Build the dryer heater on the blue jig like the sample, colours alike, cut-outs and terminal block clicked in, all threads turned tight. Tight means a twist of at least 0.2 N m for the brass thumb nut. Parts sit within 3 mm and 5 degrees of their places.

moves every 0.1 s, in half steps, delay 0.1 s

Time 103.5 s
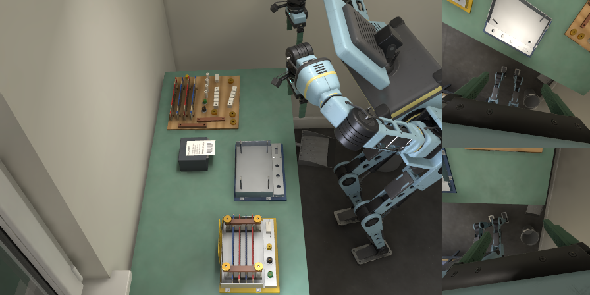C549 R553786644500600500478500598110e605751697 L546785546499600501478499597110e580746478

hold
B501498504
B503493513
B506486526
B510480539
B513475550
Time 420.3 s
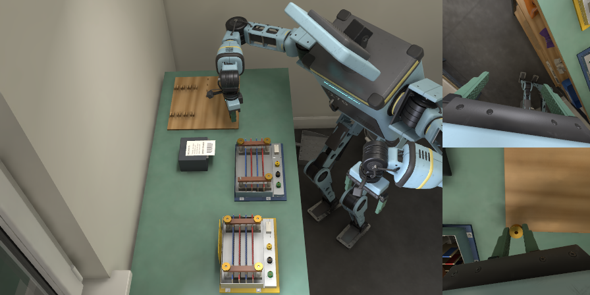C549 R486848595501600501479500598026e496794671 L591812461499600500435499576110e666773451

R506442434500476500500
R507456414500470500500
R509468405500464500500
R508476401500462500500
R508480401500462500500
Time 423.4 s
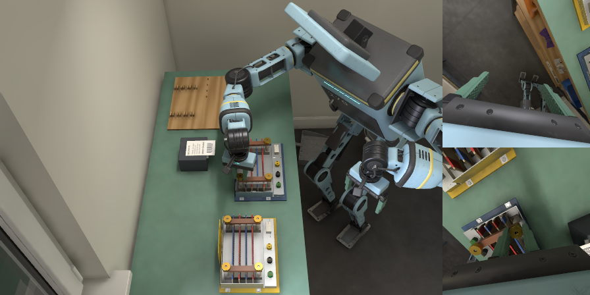C549 R493841508501600501405501530026e496792584 L591812461499600500435499576110e666774451

hold
R500502500500502500500
R500502500500516500500
R500502500500534500500
R500500500500564500500e500498498
R500500500500592500500
R500498500500604500500
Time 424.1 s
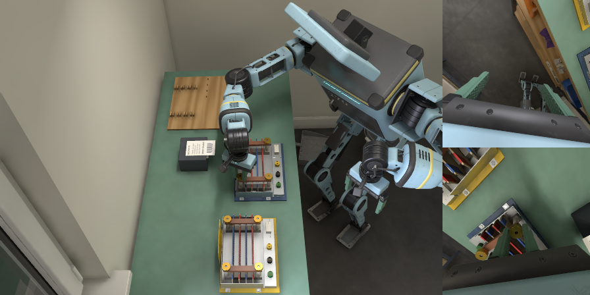C549 R493841508501600501416500554026e496793584 L591812461499600500435499576110e666774451

R500498500500604500500e500500500
R500496498500604500500
R500496498500606502500
R500494498500606502500
R500494498500606502500e500498500
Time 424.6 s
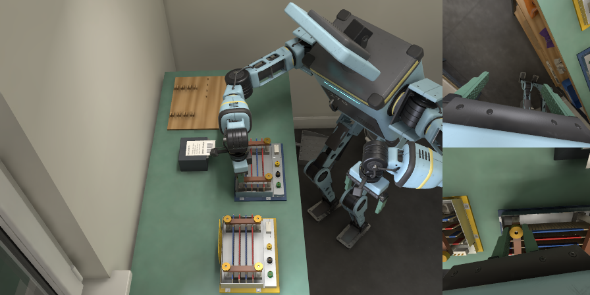C549 R493841509502600501497500600026e496794584 L591812461499600500435499576110e666773451

R500494498500608502500
R500494498500610502500
R500494498500612500500e501502498
R500494498500604500500
R500494498500566500500
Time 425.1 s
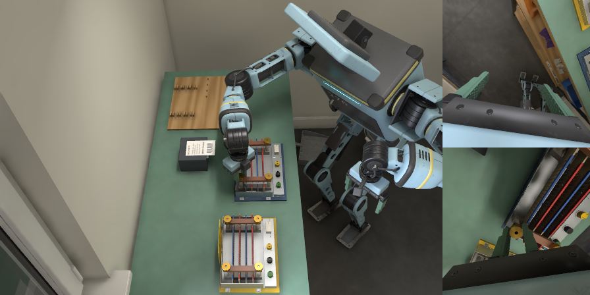C549 R493841509501600501583498556026e496795584 L591812461499600500435499576110e666774451

hold
R500494498500504500500
hold
hold
R500494498500482500510
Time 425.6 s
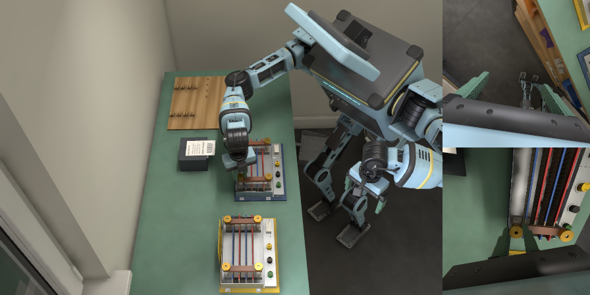C549 R493841509502600501596498529026e496796584 L591812461499600500435499576110e666774451

R500494498500460500509
R500494498500430500500
R500500500500404500500e499490502
R500502500500392500500
R500500500500390500500
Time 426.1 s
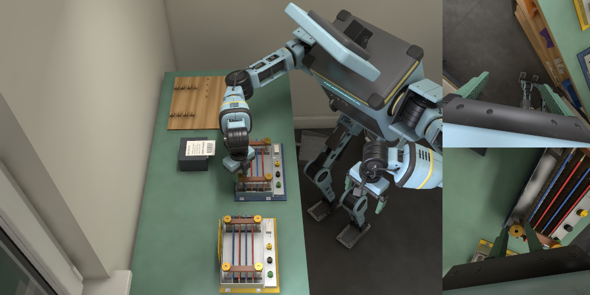C549 R493840509501600501571499570035e496794584 L591812461499600500435499576110e666774451

R500502500500390498500
R500502500500390498500e499492502
R500502500500390500500
R500500500500388500500
R500500500500388500500
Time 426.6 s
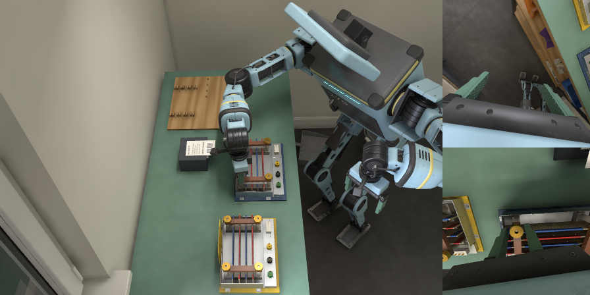C549 R493840509501600500477500597035e496793584 L591812461499600500435499576110e666773451

R500500500500390500500e499492502
R500500500500390500500
R500500500500390498500
R500500500500390498500
R500500500500390500500e500494498
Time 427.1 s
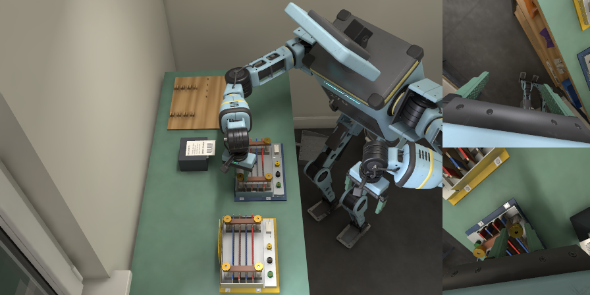C549 R493840508501600500405501530035e495792585 L591812461499600500435499576110e666774451

R500500500500390500500
R500500500500390500500
R500502500500388500500e499494504
R500502500500388500500
R500500500500390498500
